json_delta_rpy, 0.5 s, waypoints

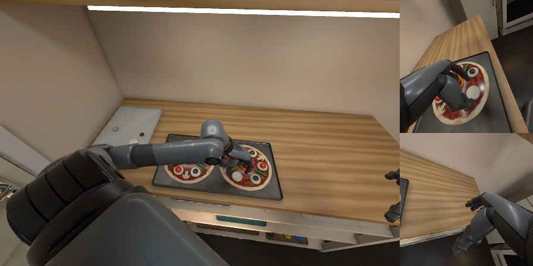R 488 -224 1094, 0 0 -100, 99 -12 0, 96, tips 17 -13 122, 29 106 123, 6 107 125, -18 107 121. L 433 111 909, -13 -13 -98, -79 61 2, 31, tips 16 -14 123, 26 -79 125, 6 -44 72, -13 -41 64. Base. Head 38 48. Camera 112 48 1450, 53 41 -74, 62 -79 0

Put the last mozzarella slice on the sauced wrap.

{"right": {"position": {"x": 0.1, "y": 0.0, "z": -0.1}}, "left": {"position": {"x": 32.5, "y": 182.1, "z": 14.4}, "rotation": {"roll": 2.2, "pitch": -2.2, "yaw": 28.0}, "thumb": {"thumb_x": 1.0, "thumb_y": 0.9, "thumb_z": 0.0}, "index": {"index_x": -0.4, "index_y": -0.4, "index_z": 0.0}, "middle": {"middle_x": 0.0, "middle_y": 0.0, "middle_z": 2.2}, "ring": {"ring_x": 0.0, "ring_y": -0.2, "ring_z": 2.1}}, "head": {"pan": -0.1, "tilt": 0.0}}
